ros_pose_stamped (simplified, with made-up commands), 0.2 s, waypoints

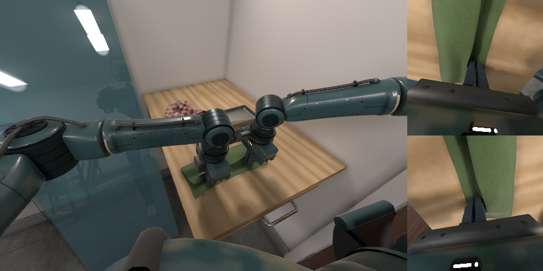R 386 -255 838, 9 0 -100, 99 15 9, 3. L 364 -115 838, 8 1 -100, -99 -14 -8, 4. Base. Head -16 42. Camera 110 -23 1251, 72 -20 -67, -27 -96 0
right_pose: {position: {x: 0.3857, y: -0.2551, z: 0.8382}, orientation: {x: 0.653, y: 0.756, z: 0.029, w: 0.031}}
right_gripper: {position: 0.0030}
left_pose: {position: {x: 0.3637, y: -0.1146, z: 0.8379}, orientation: {x: -0.754, y: 0.655, z: -0.027, w: 0.033}}
left_gripper: {position: 0.0043}
base: {forward: 0.0000, left: 0.0000, turn_left: 0.000}
head: {pan: -0.278, tilt: 0.731}

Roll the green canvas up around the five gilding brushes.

right_pose: {position: {x: 0.3891, y: -0.2545, z: 0.8380}, orientation: {x: 0.653, y: 0.756, z: 0.030, w: 0.032}}
right_gripper: {position: 0.0065}
left_pose: {position: {x: 0.3673, y: -0.1145, z: 0.8374}, orientation: {x: -0.754, y: 0.655, z: -0.027, w: 0.033}}
left_gripper: {position: 0.0071}
